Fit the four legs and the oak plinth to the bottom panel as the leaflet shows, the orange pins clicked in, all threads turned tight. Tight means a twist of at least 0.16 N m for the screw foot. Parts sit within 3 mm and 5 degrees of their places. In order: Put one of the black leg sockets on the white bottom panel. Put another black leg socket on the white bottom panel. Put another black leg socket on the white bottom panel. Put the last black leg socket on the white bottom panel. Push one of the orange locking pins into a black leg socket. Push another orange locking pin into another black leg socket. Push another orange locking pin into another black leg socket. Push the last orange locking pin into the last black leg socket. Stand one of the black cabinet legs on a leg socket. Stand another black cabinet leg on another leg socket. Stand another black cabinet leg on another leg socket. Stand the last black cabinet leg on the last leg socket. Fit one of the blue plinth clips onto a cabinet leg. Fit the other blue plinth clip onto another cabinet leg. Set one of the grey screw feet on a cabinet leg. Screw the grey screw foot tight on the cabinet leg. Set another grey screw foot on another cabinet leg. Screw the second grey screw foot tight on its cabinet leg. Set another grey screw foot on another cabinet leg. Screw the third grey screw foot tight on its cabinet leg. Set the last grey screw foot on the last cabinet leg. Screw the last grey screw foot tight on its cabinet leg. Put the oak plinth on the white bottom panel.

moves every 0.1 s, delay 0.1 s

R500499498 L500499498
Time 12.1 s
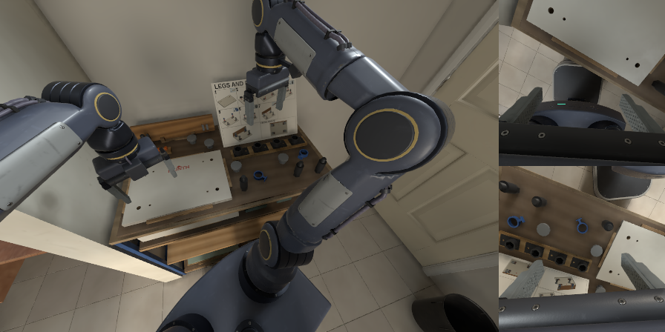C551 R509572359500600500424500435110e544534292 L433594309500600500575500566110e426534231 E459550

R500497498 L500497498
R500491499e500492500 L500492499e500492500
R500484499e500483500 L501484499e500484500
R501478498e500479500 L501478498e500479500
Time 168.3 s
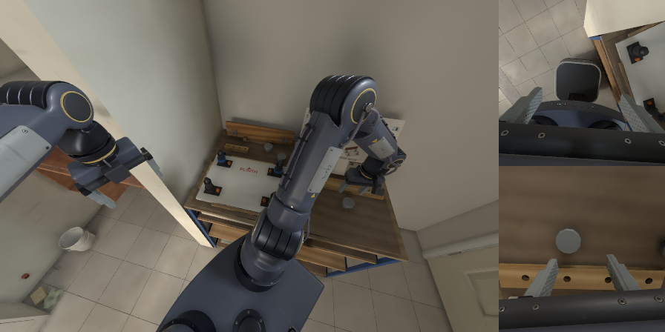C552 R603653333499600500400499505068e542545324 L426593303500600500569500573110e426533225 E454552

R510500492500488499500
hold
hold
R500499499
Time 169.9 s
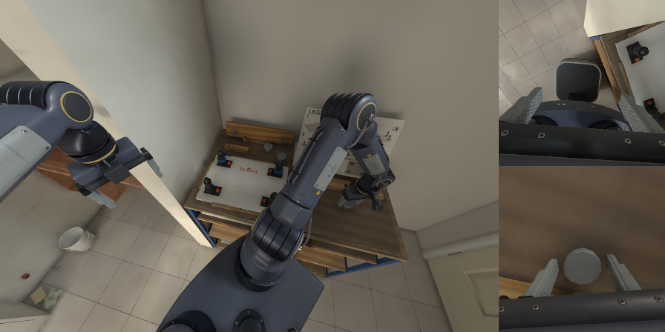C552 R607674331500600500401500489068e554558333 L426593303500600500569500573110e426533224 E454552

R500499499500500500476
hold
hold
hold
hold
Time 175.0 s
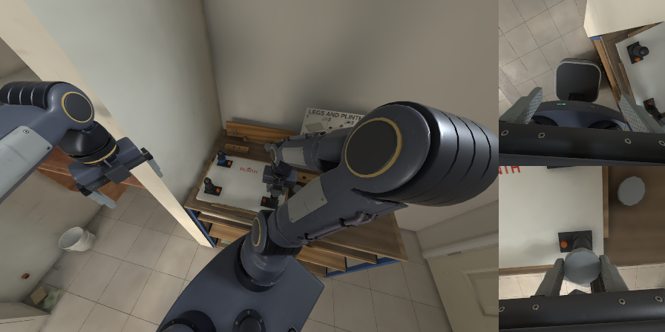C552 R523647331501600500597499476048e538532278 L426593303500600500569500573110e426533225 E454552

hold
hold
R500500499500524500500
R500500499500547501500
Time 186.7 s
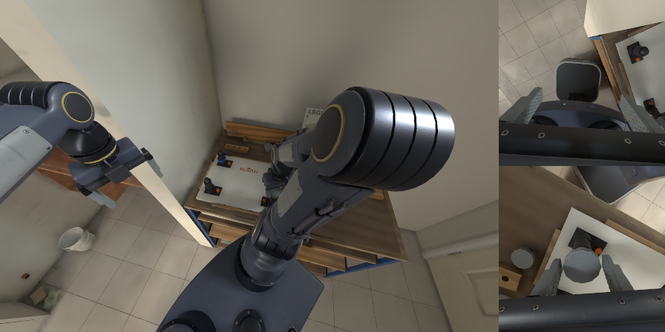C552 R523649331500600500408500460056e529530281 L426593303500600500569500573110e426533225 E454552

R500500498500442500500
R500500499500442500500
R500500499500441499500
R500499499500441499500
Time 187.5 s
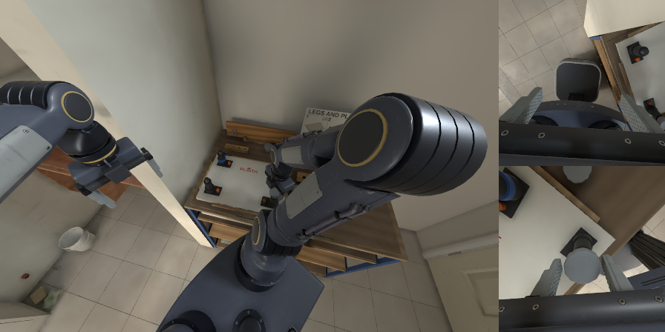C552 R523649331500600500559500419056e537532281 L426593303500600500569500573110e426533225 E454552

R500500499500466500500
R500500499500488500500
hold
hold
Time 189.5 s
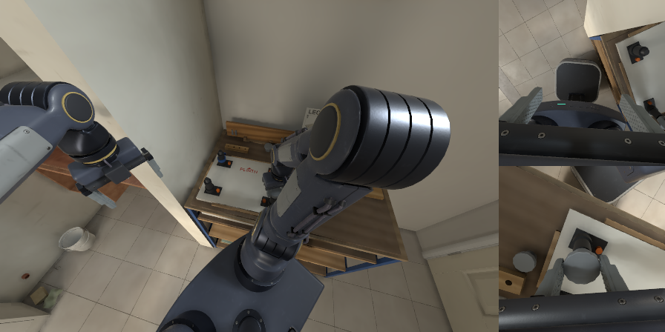C552 R524650331500600500400500497048e526530282 L426593303500600500569500573110e426533225 E454552

R500500499501559500500
R500500499501559500500
R500500499501559501500
R500500500501559501500
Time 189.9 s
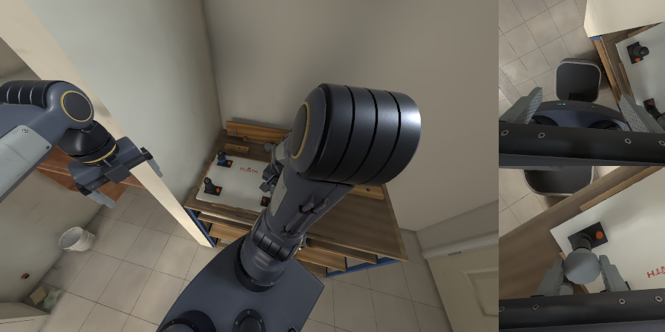C552 R524649331501600500427501568048e521529282 L426593303500600500569500573110e426533225 E454552

R500500500501558501500e481499505
R500500500501560500500
R500500500501559500500
R500500500501558500500
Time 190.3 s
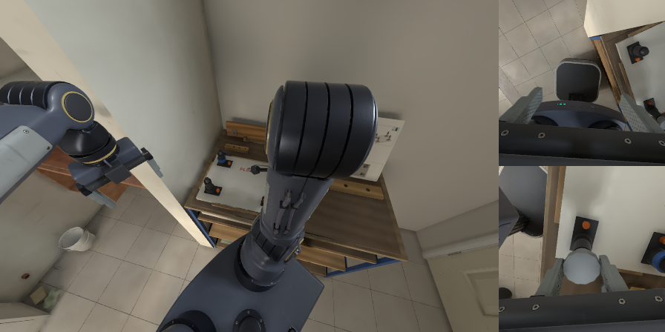C552 R523650331500600499519500598048e511529285 L426593303500600500569500573110e426533225 E454552

R501500500501558500500
R501500500501555500510e471504506
R501500499501534500508
hold
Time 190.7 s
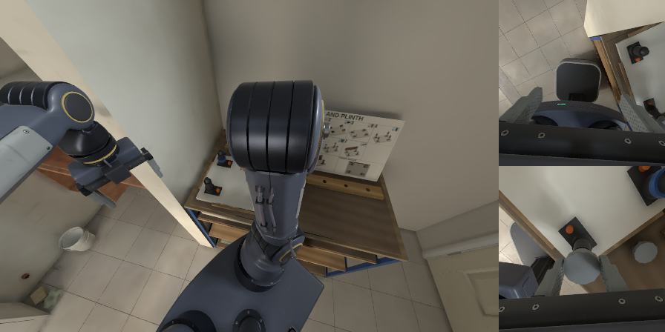C552 R524650331500600500584500554048e501531287 L426593303500600500569500573110e426533225 E454552

hold
hold
R500499499500500499500
R500499499500496500500
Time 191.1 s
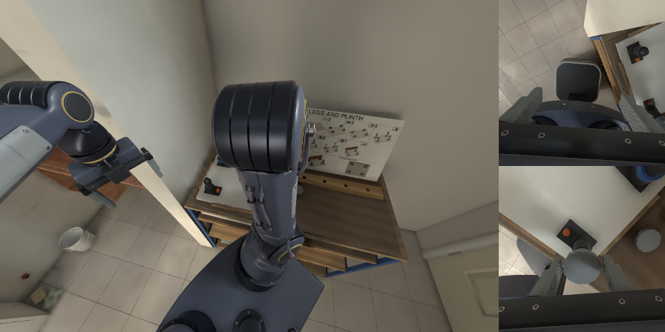C552 R524650331500600500586500550056e501531287 L426593303500600500569500573110e426533225 E454552

R500499499500475500500
R500499499500453500500
R501499499500444500500
R501499499500442500500
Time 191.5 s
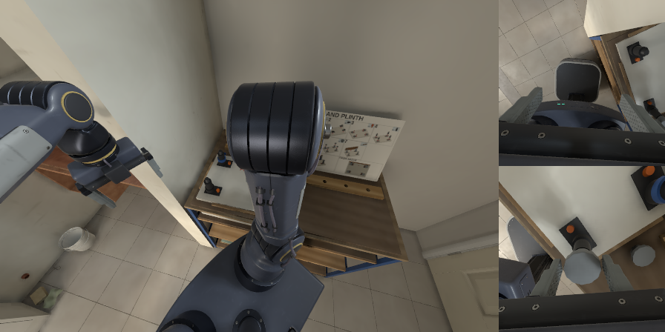C552 R523650331500600500562500578056e506530285 L426593303500600500569500573110e426533225 E454552

R500500499500442500500
R500500499500442500500
R500500499500441500500
R501499499500441500500e514500497
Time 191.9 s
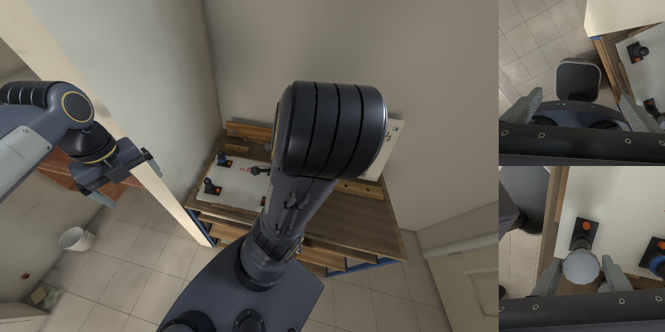C552 R523650331500600500480500598056e517529283 L426593303500600500569500573110e426533225 E454552

R501499499500441499500
R500499499500442499500
R500500498500440500500
R500500499500442500500
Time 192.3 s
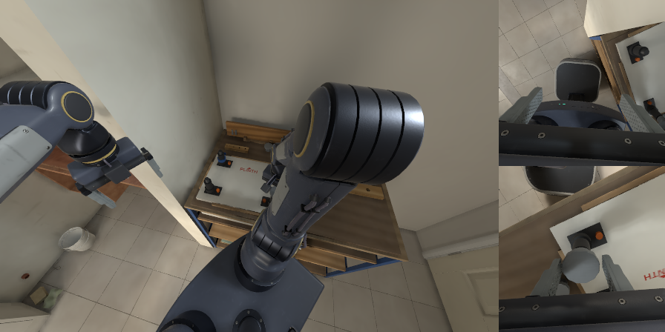C552 R523650331500600500411500545056e524530282 L426593303500600500569500573110e426533225 E454552

R500499499500442500500
R500499499500440500500
R501499499500441500500e507501499
R501499499500441499500
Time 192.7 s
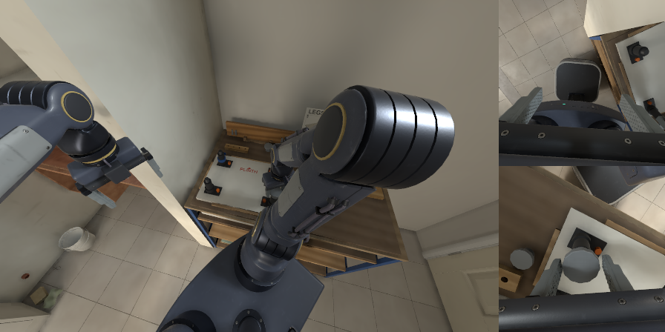C552 R523650331500600500409500459056e529530282 L426593303500600500569500573110e426533225 E454552

R500499499500441499500
R500500498500442500500
R500500499500442500500
R500500499500441500500
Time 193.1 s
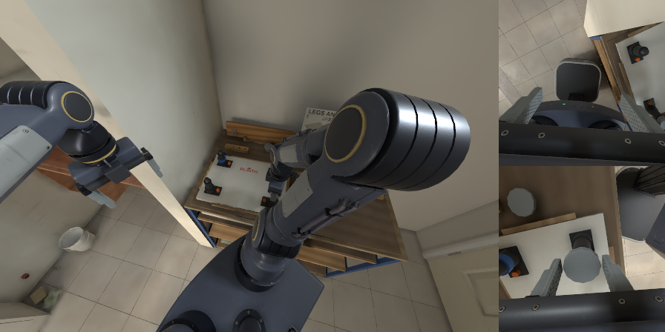C552 R523650331500600500474500404056e533531281 L426593303500600500569500573110e426533225 E454552

R500499499500441500500
R500499499500441500500
R500499499501442500500e506501499
R501499499501444500487
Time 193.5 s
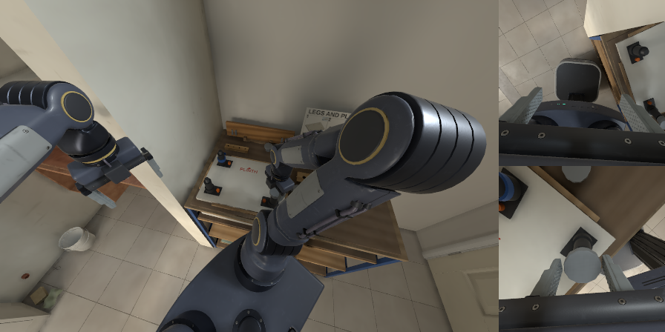C552 R523650331500600500558500419056e537532281 L426593303500600500569500573110e426533225 E454552

R501499499500466500500
R500500499500489500500
hold
hold
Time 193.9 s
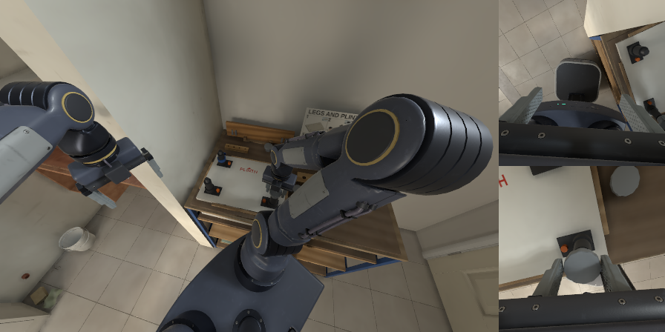C552 R523650331500600500592500460049e539533281 L426593303500600500569500573110e426533225 E454552

hold
R500500499500500500493
R500500499500500500504
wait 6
R500500499500525500500
R500500499500550500500
R500501499500557500500
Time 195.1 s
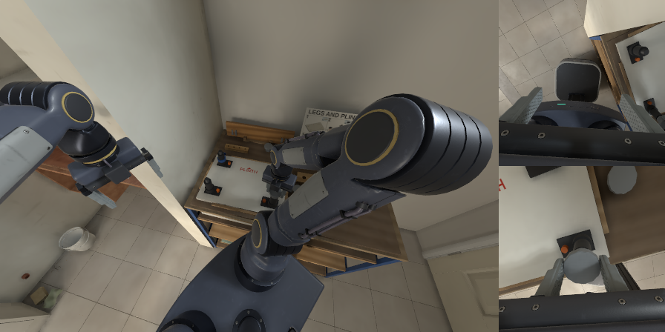C552 R523650331500600500584500446048e538532281 L426593303500600500569500573110e426533225 E454552

R500501499500558500500
R500501499500558500500
R500501499500558500500e489498501
R500501499500559501500
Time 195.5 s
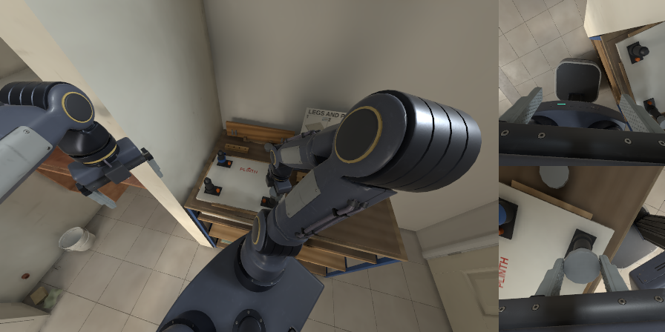C552 R524650331501600500501500400048e534531282 L426593303500600500569500573110e426533225 E454552

R500501499500559501500
R500500499500558500500
R499500500500558500500
R500501500500558501500
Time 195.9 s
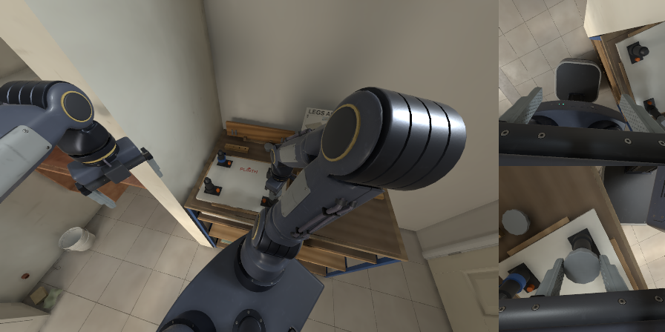C552 R524650331500600500430500428048e531531282 L426593303500600500569500573110e426533225 E454552

R500501499501559501500e487497503
R500501499501558500500
R500501499500560500500
R500500500500558501500
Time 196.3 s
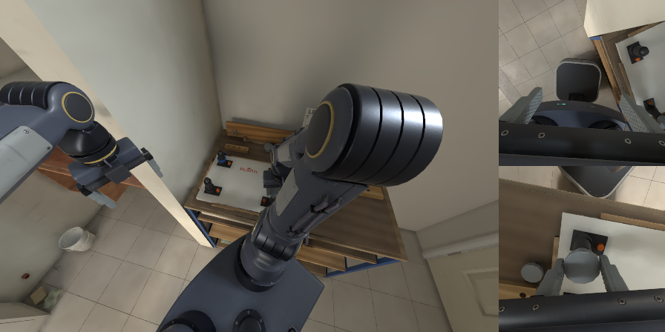C552 R524650331501600500400501509048e526530283 L426593303500600500569500573110e426533225 E454552

R500500500501558501500
R500501500501558501500e484500502
R500501500501558500500
R500500500501558500500
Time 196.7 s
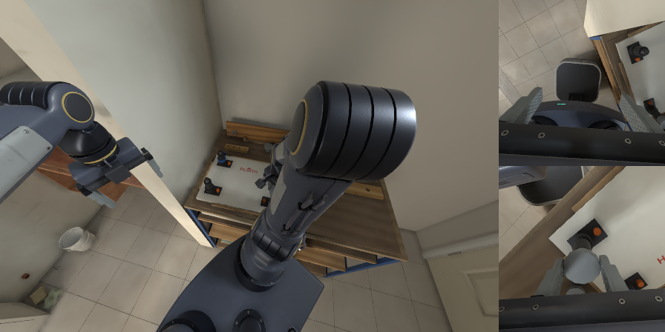C552 R524650331500600500444500583048e520529284 L426593303500600500569500573110e426533225 E454552

R500501500501559501500
R500501500501558501500
R500500500501559500500
R500500500501558500500e472502505
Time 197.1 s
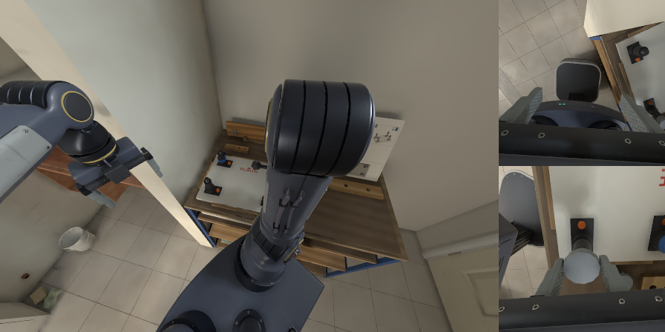C552 R523650331500600499530501595048e513529285 L426593303500600500569500573110e426533225 E454552

R501501500501554500510
R501500499501534499508
R501500499501511499500
hold
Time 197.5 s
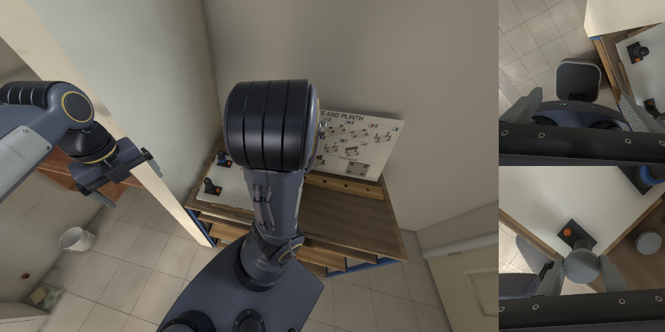C552 R523650331500600500587500550058e503530287 L426593303500600500569500573110e426533225 E454552

R501500499500496500500
R500499499500477500500
R500498499500457500500
R500499499500447500500
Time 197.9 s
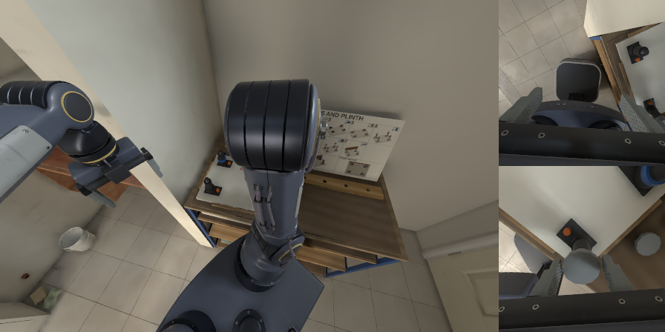C552 R524650331500600500579500562056e505530286 L426593303500600500569500573110e426533225 E454552

R501500499500446500500
R501500499500447500500
R500499499500448500500
R500499499500448499500
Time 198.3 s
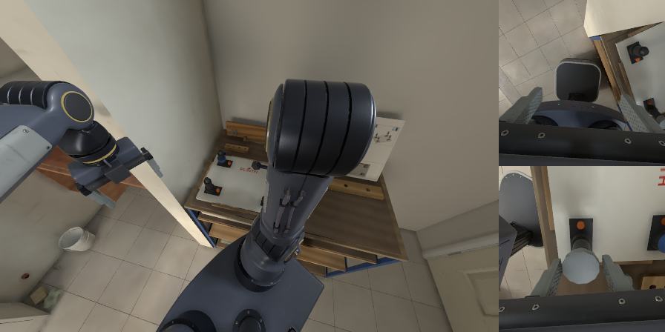C552 R523650331500600500509500600056e515529285 L426593303500600500569500573110e426533225 E454552

R500499499500446499500
R500499498500445500500
R500500498500446500500e510501498
R501500499500447500500
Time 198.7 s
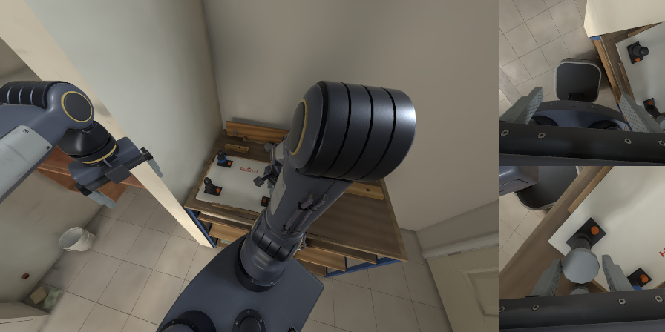C552 R523650331500600500435500576056e522529283 L426593303500600500569500573110e426533225 E454552

R501499499500447500500
R500499499500447500500
R500500499500447500500
R500500499500446499500
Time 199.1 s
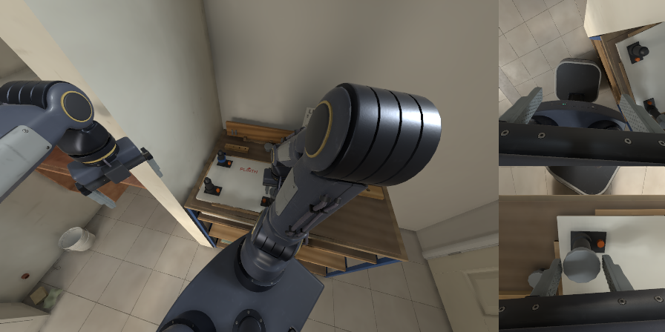C552 R523650331500600500400500505056e527530282 L426593303500600500569500573110e426533225 E454552

R500499499500446499500
R500499499500446500500
R500499499500446500500e505501500
R501500499500445500500
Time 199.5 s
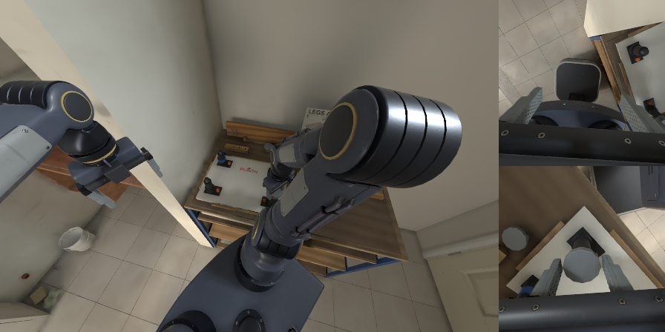C552 R523650331500600500427500432056e531531282 L426593303500600500569500573110e426533225 E454552

R501500499500447500500
R500499499500447500500
R500499499501451499487
R500499499501470500500
